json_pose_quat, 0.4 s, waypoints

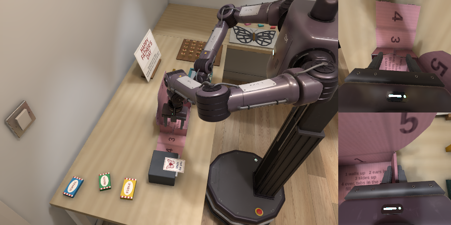R 525 -97 32, 62 1 -79, 1 -100 -1, 16. L 493 104 72, 1 0 -100, 100 1 1, 66. Base. Camera 394 813 939, 12 -67 -74, -98 -20 2
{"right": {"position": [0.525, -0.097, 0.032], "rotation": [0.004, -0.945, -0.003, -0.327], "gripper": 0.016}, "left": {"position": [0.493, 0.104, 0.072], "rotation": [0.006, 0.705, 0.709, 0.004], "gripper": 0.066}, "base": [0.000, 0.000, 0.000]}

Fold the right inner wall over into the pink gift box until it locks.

{"right": {"position": [0.526, -0.100, 0.029], "rotation": [0.001, -0.946, -0.004, -0.325], "gripper": 0.000}, "left": {"position": [0.491, 0.106, 0.064], "rotation": [0.004, 0.705, 0.709, 0.004]}}
